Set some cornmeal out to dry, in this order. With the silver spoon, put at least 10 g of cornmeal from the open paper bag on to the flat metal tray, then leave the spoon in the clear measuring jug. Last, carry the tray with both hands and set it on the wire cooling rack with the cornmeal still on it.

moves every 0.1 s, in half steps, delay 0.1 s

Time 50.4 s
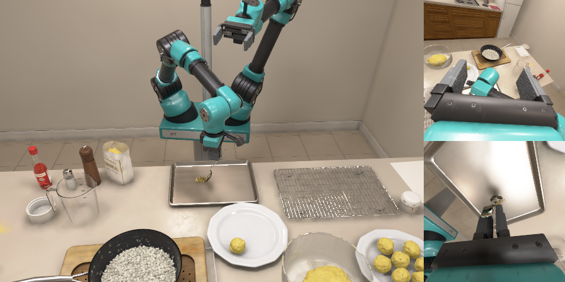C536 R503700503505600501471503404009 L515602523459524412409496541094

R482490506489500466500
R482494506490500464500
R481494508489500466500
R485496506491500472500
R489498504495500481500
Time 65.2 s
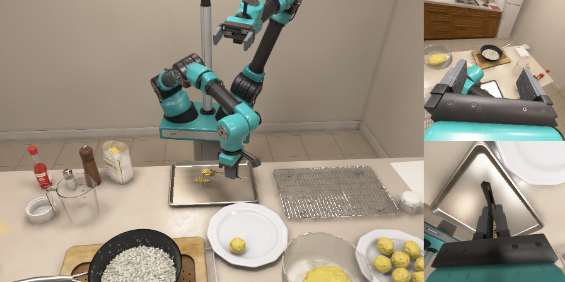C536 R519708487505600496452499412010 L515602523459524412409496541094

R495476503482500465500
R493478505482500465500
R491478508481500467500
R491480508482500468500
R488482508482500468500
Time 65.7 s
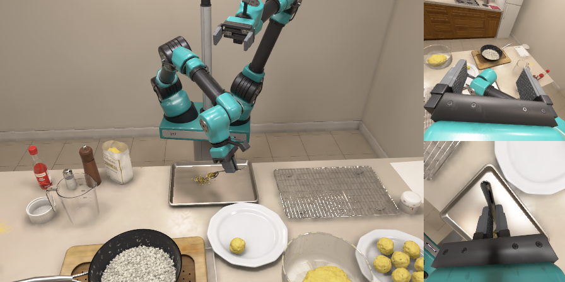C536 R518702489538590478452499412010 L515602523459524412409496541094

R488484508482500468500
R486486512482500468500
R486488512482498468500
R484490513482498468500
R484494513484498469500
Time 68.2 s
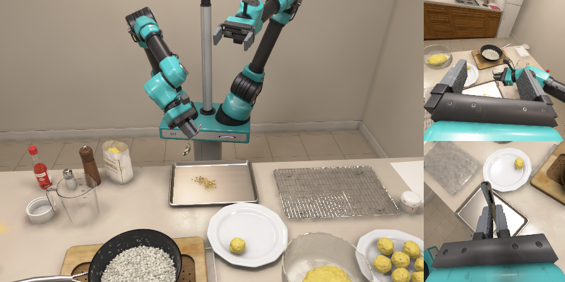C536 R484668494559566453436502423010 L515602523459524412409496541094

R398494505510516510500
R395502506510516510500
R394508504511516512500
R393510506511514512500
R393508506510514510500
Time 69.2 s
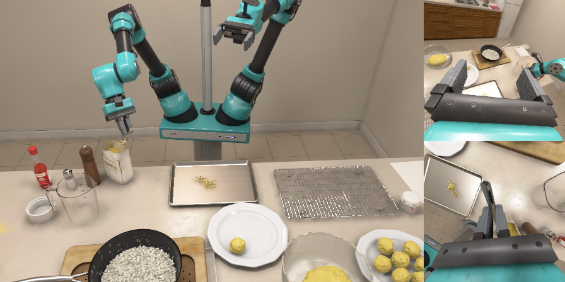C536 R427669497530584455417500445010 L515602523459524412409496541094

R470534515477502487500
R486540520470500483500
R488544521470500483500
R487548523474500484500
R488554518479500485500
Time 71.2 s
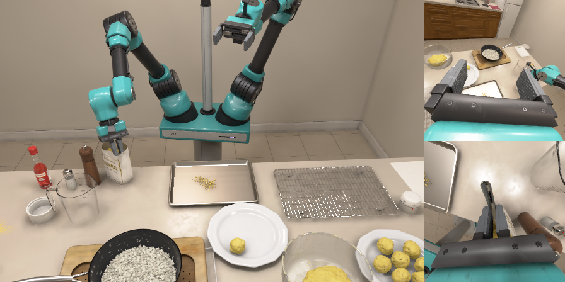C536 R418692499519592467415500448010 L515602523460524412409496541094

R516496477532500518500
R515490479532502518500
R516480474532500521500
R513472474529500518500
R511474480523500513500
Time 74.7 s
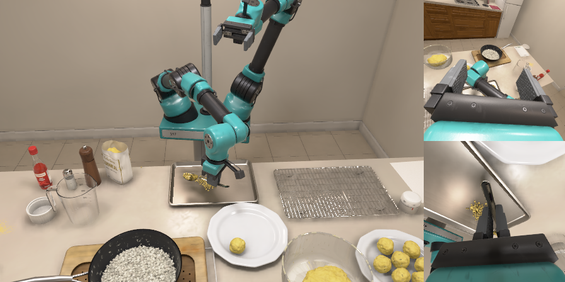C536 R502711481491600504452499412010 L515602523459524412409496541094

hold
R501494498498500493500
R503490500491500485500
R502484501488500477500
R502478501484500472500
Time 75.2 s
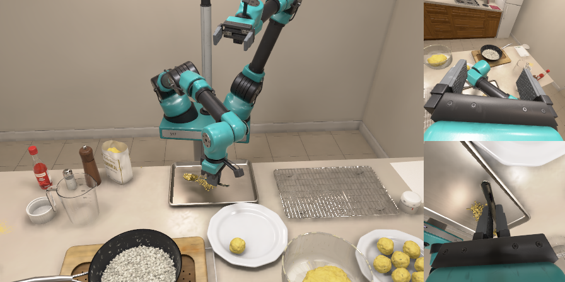C536 R502710481497600501452500412010 L515602523459524412409496541094

R500476500482500468500
R497476503481500467500
R495478503482500468500
R495480506482500468500
R495482506482500468500
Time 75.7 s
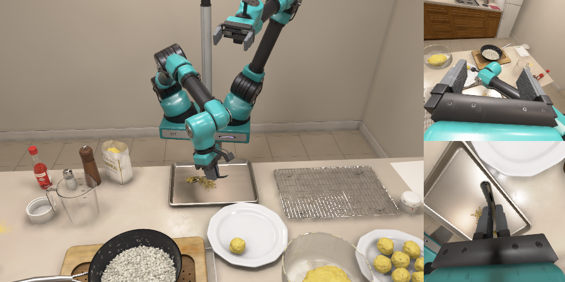C536 R502704482525596485452499412010 L515602523459524412409496541094

R491482505482498468500
R489484507482498468500
R488484508482500468500
R487486510482500468500
R484488510482500468500
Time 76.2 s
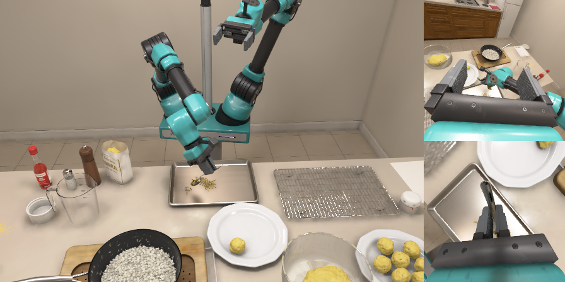C536 R500700483553580470452499412010 L515602523459524412409496541094

R484492510482500468500
R486494512484498469500
R487496510486498476500
R489496507491498482500
R495500503495498491500
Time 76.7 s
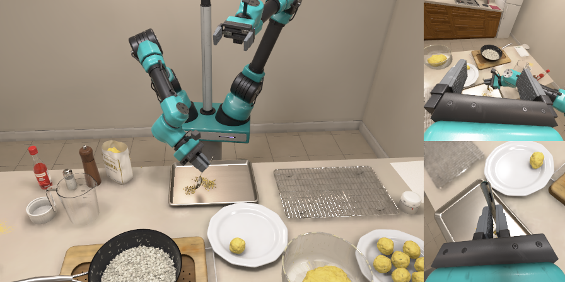C536 R496697486573555458451498413010 L515602523459524412409496541094

hold
hold
hold
hold
R503466500
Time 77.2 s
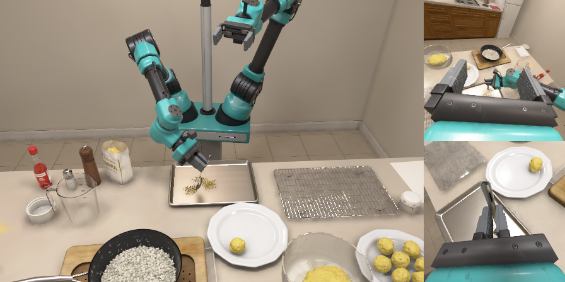C536 R495697487574552458452498412010 L515602523459524412409496541094

R494434498503502500500
R456440490515510504500
R418468480525518507500
R401478477531524509500
R398478474531528512500
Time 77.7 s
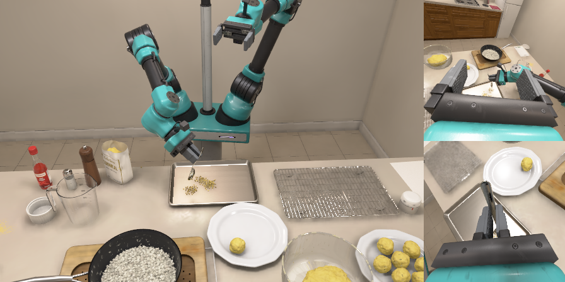C536 R486687485570558459446506416010 L515602523459524412409496541094

R398480474530532514500
R398482474529538515500
R399480475525542517500
R401480477523544519500
R405482477522546518500
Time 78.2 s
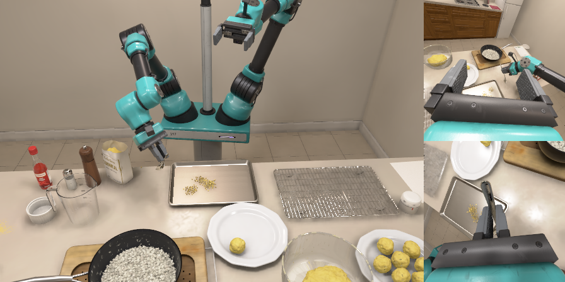C536 R456680477545579459419517444010 L515602523459524412409496541094

R408482477517548517500
R411482480512548517500
R411482480511550519500
R414484479508550519500
R418484480505550517500
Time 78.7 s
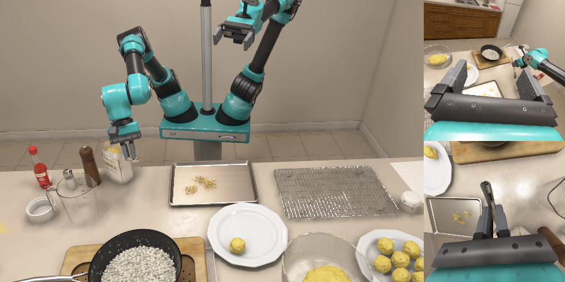C536 R434675472516589458402510483010 L515602523459524412409496541094

R420482482500550516500
R423484481497550516500
R424484483495550516500
R424484483492550517500
R427484485489550517500
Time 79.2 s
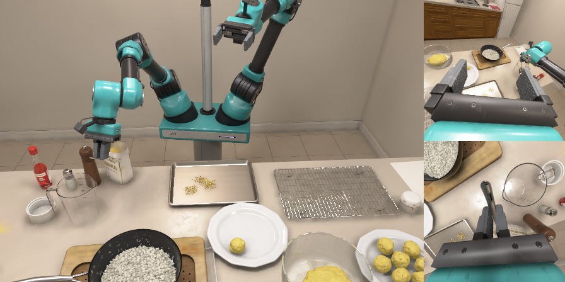C536 R412671467483589459405495530010 L515602523459524412409496541094

R430484485486548517500
R430482485483548517500
R433486484482546516500
R434482486479546516500
R436482487476544517500
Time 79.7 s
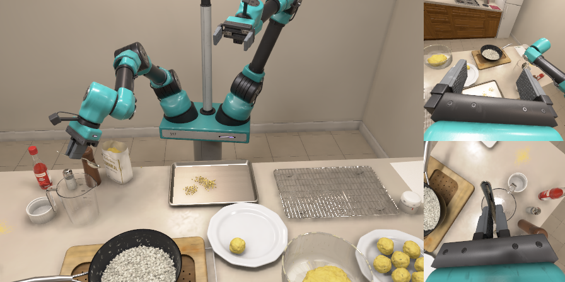C536 R391665462449578463432490573010 L515602523459524412409496541094

R436484487473542517500
R442492489475538516500
R474530494484524510500
R502570501
R513590506
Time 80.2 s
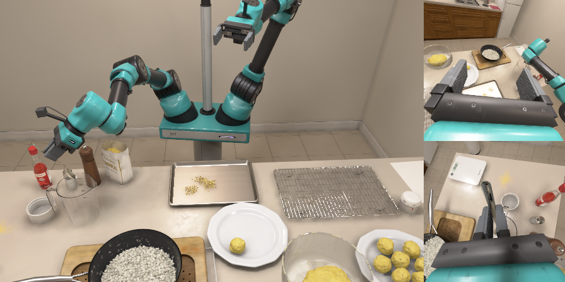C536 R378667460429564469460500592010 L515602523459524412409496541094

R515592507
R513584506
R512576504
R507562503
R506546502
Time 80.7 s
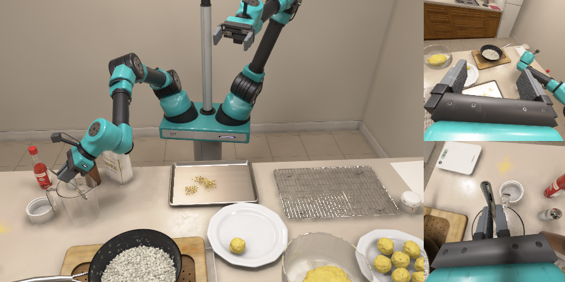C536 R381688461429563469460500591010 L515602523459524412409496541094

R506540502
R504538501
R502530501
R502520501
R502510501
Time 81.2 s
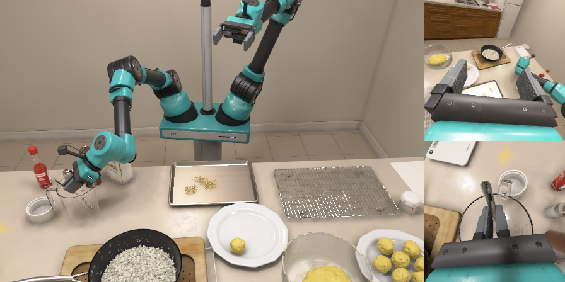C536 R383699462429563469460500591010 L515602523459524412409496541094

hold
hold
R500500500500500500514
hold
hold
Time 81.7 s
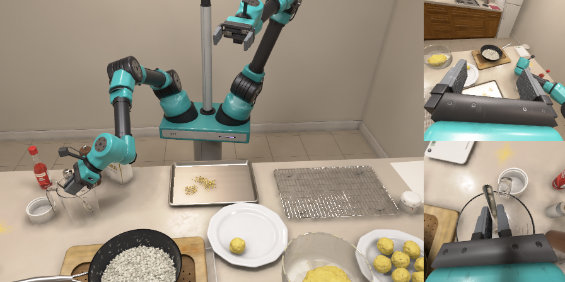C536 R383700462429564469460500591018 L515602523459524412409496541094

hold
hold
hold
R510486503 L500500500500500500460
R521468509 L500500500500500500460
R528440513 L500500500500500500460
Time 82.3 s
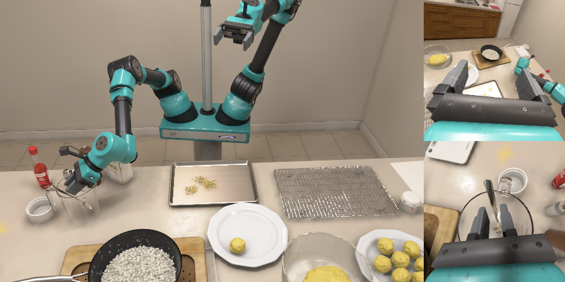C536 R384698462429564469460500591024 L515602523459524412409496541086

R528420513 L500500500500500500460
R527404511 L500500500500500500460
R521408509504496501500 L500500500500500500463
R524450509517480508500
R530494514530462517500
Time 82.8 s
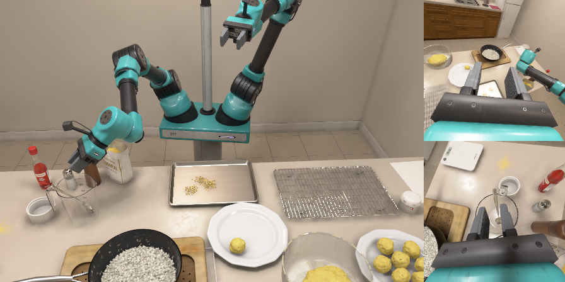C536 R391677465430564468456497590024 L515602523459524412409496541041

R533518516536452522500
R536520516536450522500 L501506498503498503500
R537522515536448522500 L508532493516490521500
R536520516535448523500 L514560486533482539500
R536520516535450523500 L518574484539476547500
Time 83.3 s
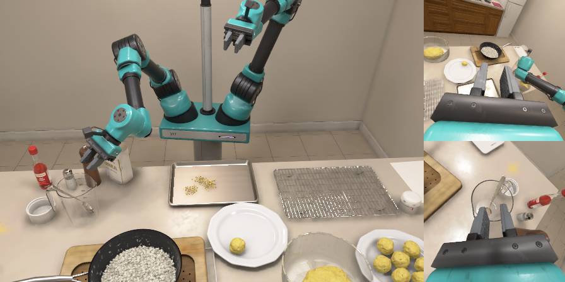C536 R401681470434562458427459555024 L516606522461528412408482535026

R537520517535450523500 L518578484541474548500
R539520516534450525500 L518576484541472548500
R537520517531450525500 L518576484539470547500
R537522517531448525500 L518576484538466546500
R537522517531448525500 L518576484538464546500
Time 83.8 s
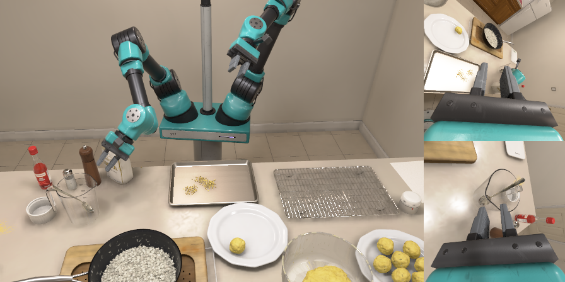C536 R411687475442562447427432501024 L521627517467544416423436496026

R537522517530448527500 L517576485536464544500
R539522519530448527500 L517574485536464544500
R539520519527448527500 L517574485535462543500
R540520517526448529500 L517574485534460540500
R539522519526448529500 L518574487534458540500
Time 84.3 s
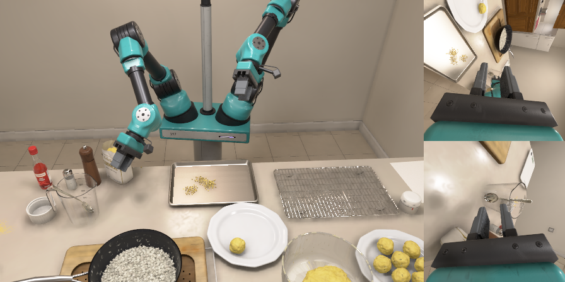C536 R422693480455564438464423447024 L527650513475560424470421447026

R539522519524446527500 L520576485534456540500
R539522519523446529500 L518574484533454539500
R541522520522446530500 L517572485532452536500
R543522520520446529500 L517572485531452535500
R542522518517446529500 L516572487528452535500
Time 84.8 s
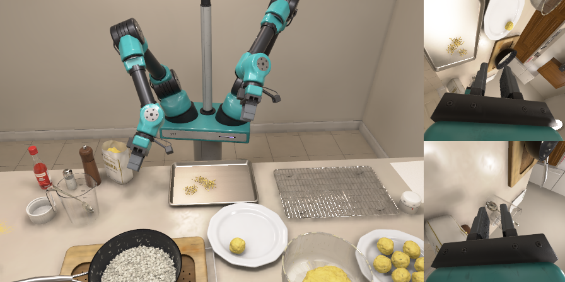C536 R432698485468567433513433427024 L531668509480573434521438425026

R542524518517444529500 L518574487529448534500
R539524521517444529500 L518572487528448533500
R539522521516444531500 L517572485528446533500
R541522520513444531500 L517572485527446530500
R541522520512444530500 L516570487526446529500
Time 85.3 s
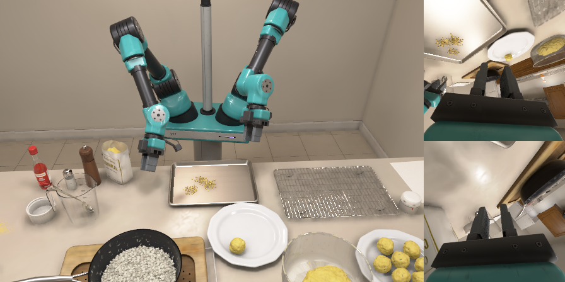C536 R444705490484571431567457440024 L536688505485583447572473436026

R542522521510444529500 L516570487524444527500
R542522521509444528500 L516568487526444526500
R542524521507442529500 L517570485526442526500
R541524523507440529500 L518570487524442524500
R538522520506444528500 L516566487521446522500
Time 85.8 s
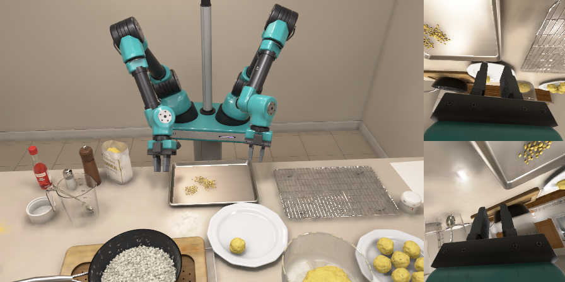C536 R456711497502575434599487489024 L541709501488592462599508487026

R524512512503466515500 L509540492513466513500
hold
hold
R500500500500500500500 L499500502500500500500
hold
L500500500
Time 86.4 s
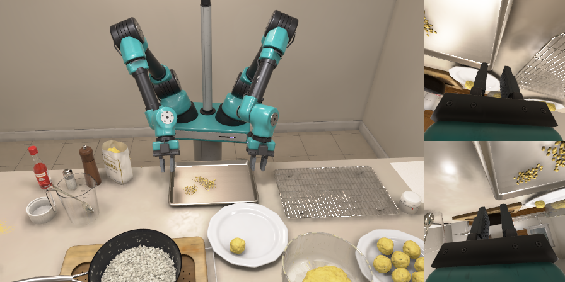C536 R459713498506576436600495504024 L542715500488593465599514503026

R500504500 L500504500
R500516500 L497524500
R502532501 L496544499
R503544500 L496550499
R503548500 L494546501
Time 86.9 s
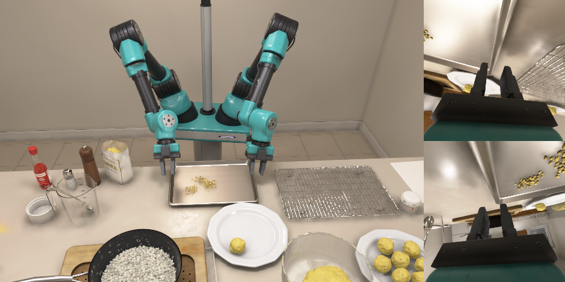C536 R460718498506576436600495504024 L541721500488593466599514503026

R502540501 L494536501
R502530501 L496522499
R500522500 L500510500
R500516500 L500504500
R500506500
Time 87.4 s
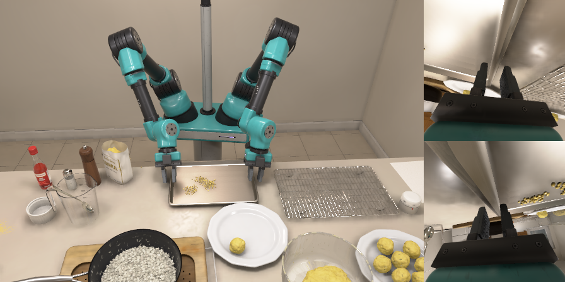C536 R460727498506576435600495503024 L540728500488593465599514503026

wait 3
L500502500
L500506500
L498510499
L498510499
L497510500
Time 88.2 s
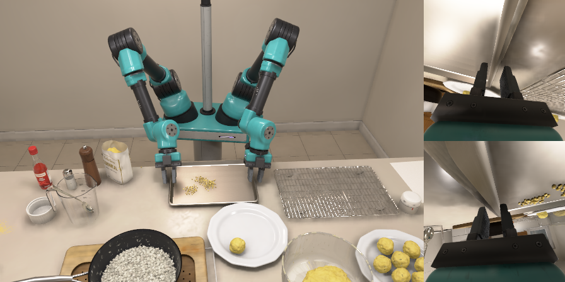C536 R460727498506576435600495504024 L540729500488593465599514503026

L499510502
L500510500
L498508499
L498510499
L500500500
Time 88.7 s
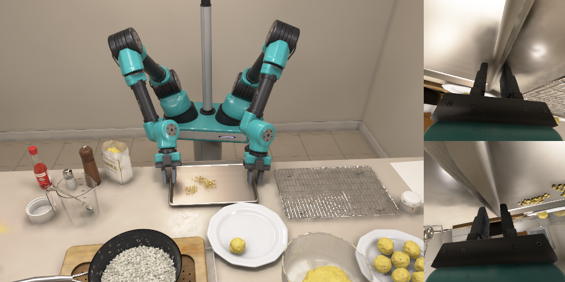C536 R460727498506576435600495504024 L540731500488593465599514503027

hold
hold
hold
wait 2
L500498500
L500496500
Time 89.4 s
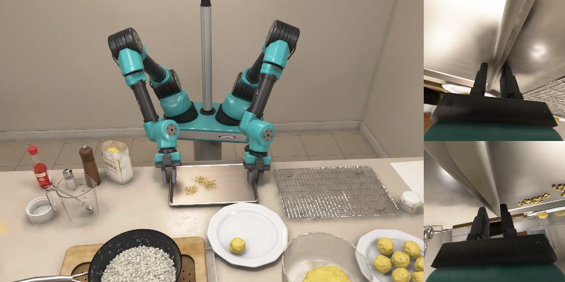C536 R460727498506576435600495504024 L540731500488593466599514503026

hold
hold
hold
R500500500500500500476 L500500500500500500473
hold
hold
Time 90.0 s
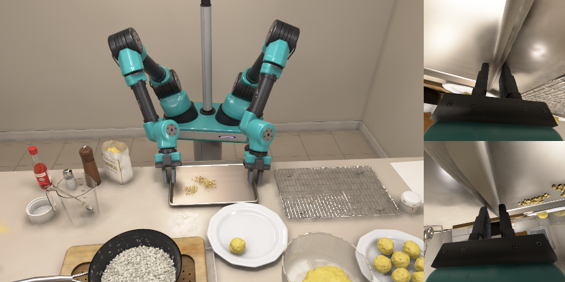C536 R460727498506576435600495504015 L540731500488593465599514503018

hold
hold
hold
hold
hold
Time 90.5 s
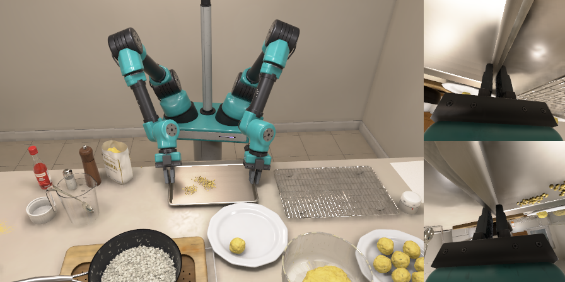C536 R460727498507576436600494503010 L540731500487593465599515504010

R504486498 L506486499
R510470498 L514470498
R520450498 L522452498
R527442496 L529442495
R541446494 L542444495
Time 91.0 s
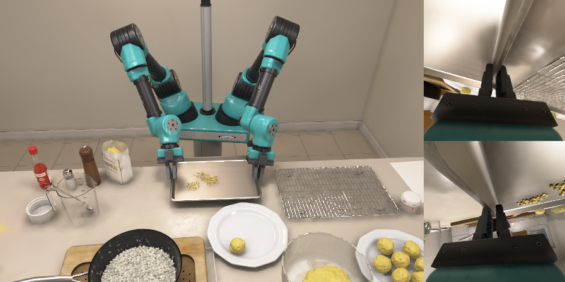C536 R465718498507576436600494503010 L544722500487593465599516504010

R555456493 L556458494
R572474491 L574476491
R585486487 L588486489
R594496486 L597496488
R597498488 L600500488
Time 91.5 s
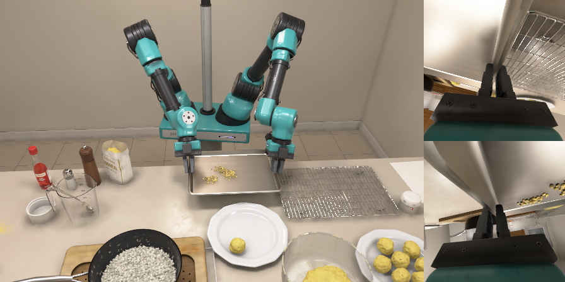C536 R482712495507576436600494503010 L562715498487593465599516504010

R601502486 L602502488
R600502488 L602500488
R601502486499498502500 L602500488
R598500487 L601500489
R598500487 L601502489
